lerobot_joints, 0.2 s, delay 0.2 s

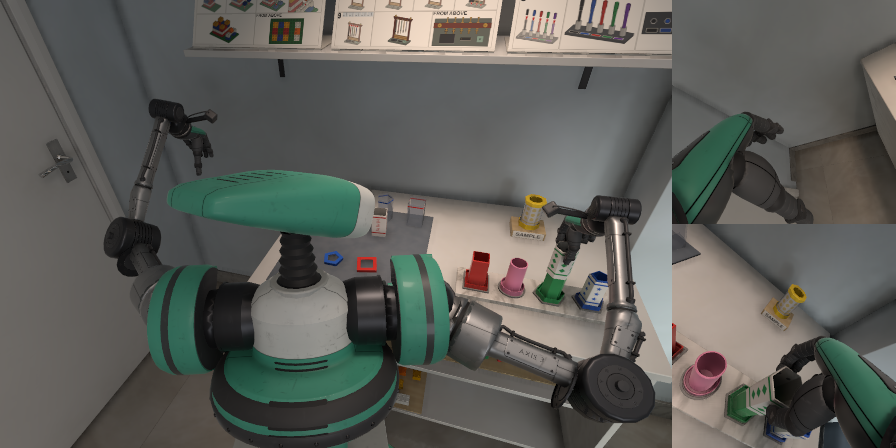R joints 125 126 -79 109 88 -79 0, 325 -616 166, 0 -1 -100, 95 -32 0, 40, tips 15 19 124, 24 74 125, 6 74 125, -10 43 56, -22 42 50. L joints 105 43 -42 73 58 -98 15, 669 328 287, 0 0 -100, -100 0 0, 96, tips 15 12 123, 21 -106 124, 4 -106 125, -13 -107 122, -28 -104 102. Torso joints 114. Base. Camera -359 -80 784, 81 2 -59, -2 -100 -5
{"right_j1.pos": 124.5, "right_j2.pos": 126.4, "right_j3.pos": -78.8, "right_j4.pos": 109.1, "right_j5.pos": 88.1, "right_j6.pos": -79.5, "right_j7.pos": -0.3, "right_grip.pos": 42, "right_thumb_x.pos": 15.1, "right_thumb_y.pos": 19.5, "right_thumb_z.pos": 124.1, "right_index_x.pos": 23.7, "right_index_y.pos": 74.4, "right_index_z.pos": 125.3, "right_middle_x.pos": 6.4, "right_middle_y.pos": 74.5, "right_middle_z.pos": 125.2, "right_ring_x.pos": -10.1, "right_ring_y.pos": 43.1, "right_ring_z.pos": 55.7, "right_little_x.pos": -21.8, "right_little_y.pos": 42.1, "right_little_z.pos": 50.4, "left_j1.pos": 105.5, "left_j2.pos": 43.1, "left_j3.pos": -41.9, "left_j4.pos": 72.9, "left_j5.pos": 57.9, "left_j6.pos": -97.9, "left_j7.pos": 15.4, "left_grip.pos": 100, "left_thumb_x.pos": 15.1, "left_thumb_y.pos": 12.0, "left_thumb_z.pos": 123.1, "left_index_x.pos": 21.1, "left_index_y.pos": -105.7, "left_index_z.pos": 124.2, "left_middle_x.pos": 4.0, "left_middle_y.pos": -106.2, "left_middle_z.pos": 125.3, "left_ring_x.pos": -12.5, "left_ring_y.pos": -106.9, "left_ring_z.pos": 121.6, "left_little_x.pos": -28.1, "left_little_y.pos": -104.4, "left_little_z.pos": 102.2, "t1.pos": 114.4, "forward.pos": 0.0, "left.pos": 0.0, "turn_left.pos": 0.0}

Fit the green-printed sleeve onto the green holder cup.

{"right_j1.pos": 124.3, "right_j2.pos": 127.8, "right_j3.pos": -81.4, "right_j4.pos": 109.9, "right_j5.pos": 87.7, "right_j6.pos": -76.6, "right_j7.pos": -0.7, "right_grip.pos": 26, "right_thumb_x.pos": 16.3, "right_thumb_y.pos": 40.3, "right_thumb_z.pos": 119.1, "right_index_x.pos": 22.6, "right_index_y.pos": 63.1, "right_index_z.pos": 123.3, "right_middle_x.pos": 5.5, "right_middle_y.pos": 63.2, "right_middle_z.pos": 122.2, "right_ring_x.pos": -10.2, "right_ring_y.pos": 43.3, "right_ring_z.pos": 55.5, "right_little_x.pos": -21.4, "right_little_y.pos": 42.1, "right_little_z.pos": 50.4, "left_j1.pos": 105.5, "left_j2.pos": 43.1, "left_j3.pos": -41.9, "left_j4.pos": 72.9, "left_j5.pos": 57.9, "left_j6.pos": -97.9, "left_j7.pos": 15.4, "left_grip.pos": 100, "left_thumb_x.pos": 15.1, "left_thumb_y.pos": 12.0, "left_thumb_z.pos": 123.1, "left_index_x.pos": 21.1, "left_index_y.pos": -105.7, "left_index_z.pos": 124.2, "left_middle_x.pos": 4.0, "left_middle_y.pos": -106.2, "left_middle_z.pos": 125.3, "left_ring_x.pos": -12.5, "left_ring_y.pos": -106.9, "left_ring_z.pos": 121.6, "left_little_x.pos": -28.1, "left_little_y.pos": -104.4, "left_little_z.pos": 102.2, "t1.pos": 114.4, "forward.pos": 0.1, "left.pos": 0.2, "turn_left.pos": 0.0}
